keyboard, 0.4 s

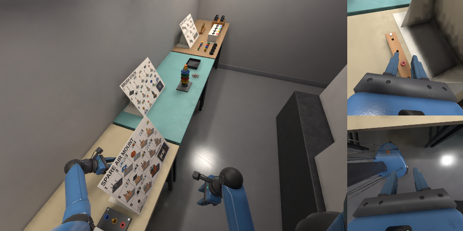R 121 752 208, -31 95 2, 20 5 98, 44. L -330 865 419, 56 69 45, 63 0 -78, 34. Base. Camera 1765, 0 74 67, 100 0 0

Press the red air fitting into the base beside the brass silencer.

L> a1 f16
